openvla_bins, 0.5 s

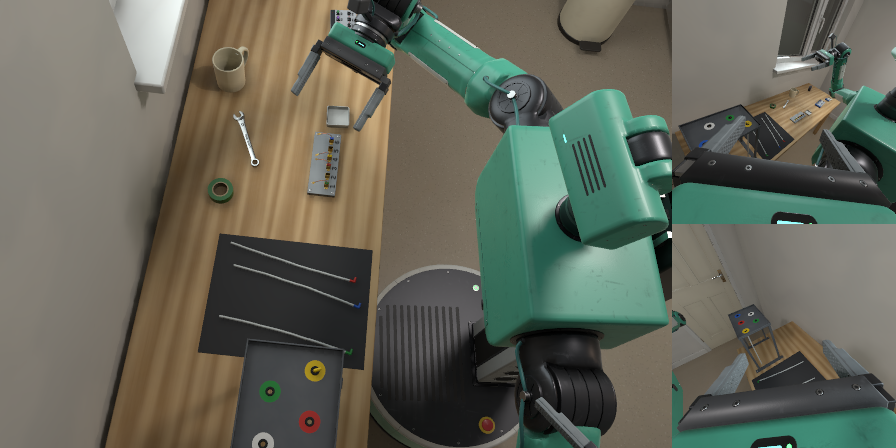R -12 -194 983, -51 86 6, -84 -52 15, 110. L 212 263 738, -54 -59 60, 82 -53 22, 110. Camera 1364, 6 -39 -92

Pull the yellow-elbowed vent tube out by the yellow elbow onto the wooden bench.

125 151 125 130 132 133 133 128 128 128 128 128 128 255
